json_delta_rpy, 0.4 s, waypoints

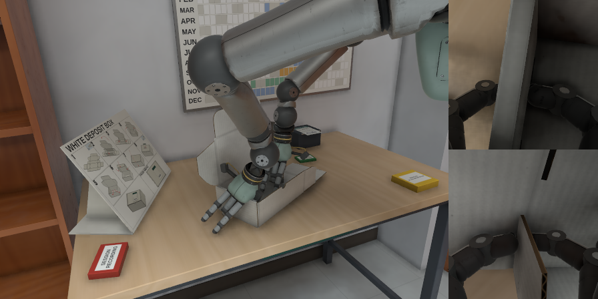R 532 -136 15, 5 16 -99, -21 97 15, 2, tips 0 -14 128, 23 84 142, 0 6 130, -23 82 144. L 555 100 7, 47 8 -88, -1 -100 -9, 5, tips 0 12 126, 23 -97 134, 0 -10 130, -23 -96 135. Base. Camera 46 733 511, 59 -73 -35, -79 -62 -6

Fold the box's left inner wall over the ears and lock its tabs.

{"right": {"position": {"x": -1.9, "y": 6.6, "z": 6.3}, "rotation": {"roll": 7.4, "pitch": -3.8, "yaw": 8.2}, "grip": 0.15, "thumb": {"thumb_x": 0.0, "thumb_y": -9.2, "thumb_z": 1.4}, "index": {"index_x": 0.0, "index_y": 11.0, "index_z": -7.5}, "middle": {"middle_x": 0.0, "middle_y": 10.9, "middle_z": 0.9}, "ring": {"ring_x": 0.0, "ring_y": 12.0, "ring_z": -7.8}}, "left": {"position": {"x": -1.8, "y": -0.8, "z": -5.7}, "rotation": {"roll": -1.2, "pitch": -1.4, "yaw": -0.7}, "grip": 0.00, "thumb": {"thumb_x": 0.0, "thumb_y": -11.9, "thumb_z": -6.9}, "index": {"index_x": 0.0, "index_y": 6.0, "index_z": 5.0}, "middle": {"middle_x": 0.0, "middle_y": 22.9, "middle_z": -16.9}, "ring": {"ring_x": 0.0, "ring_y": 8.1, "ring_z": 4.9}}, "base": {"forward": 0.0, "left": -0.2, "turn_left": 0.0}}
